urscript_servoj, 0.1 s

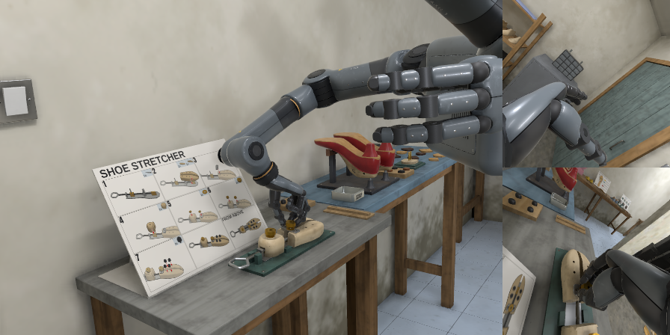R joints 66 59 -83 86 -83 102 21, 434 -234 73, 1 -2 -100, -94 -34 0, 12, tips 17 35 122, 25 59 123, 6 69 124, -14 43 56. L joints 131 20 108 144 -45 -112 -36, 374 423 430, 88 -48 -5, -48 -88 1, 96, tips 17 13 122, 29 -106 123, 6 -107 125, -18 -107 121. Torso joints 693. Base. Camera 531 895 465, -1 -98 -22, -100 3 -6
servoj([1.1466, 1.0260, -1.4556, 1.5008, -1.4446, 1.7887, 0.3586]) # right
rq_move(222) # right
set_thumb([0.017, 0.035, 0.122]) # right
set_index([0.025, 0.059, 0.123]) # right
set_middle([0.006, 0.069, 0.124]) # right
set_ring([-0.014, 0.043, 0.056]) # right
servoj([2.2910, 0.3542, 1.8867, 2.5077, -0.7880, -1.9527, -0.6240]) # left
rq_move(0) # left
set_thumb([0.017, 0.013, 0.122]) # left
set_index([0.029, -0.106, 0.123]) # left
set_middle([0.006, -0.107, 0.125]) # left
set_ring([-0.018, -0.107, 0.121]) # left
set_torso([0.693])
set_base([0.000, 0.000, 0.0000])

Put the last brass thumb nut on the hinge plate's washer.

servoj([1.0577, 1.0824, -1.3854, 1.4609, -1.2792, 1.6841, 0.6335]) # right
rq_move(255) # right
set_thumb([0.018, 0.045, 0.119]) # right
set_index([0.025, 0.055, 0.122]) # right
set_middle([0.006, 0.060, 0.122]) # right
set_ring([-0.013, 0.043, 0.056]) # right
servoj([2.2898, 0.3573, 1.8871, 2.5040, -0.7874, -1.9521, -0.6226]) # left
set_base([0.000, 0.000, 0.0006])
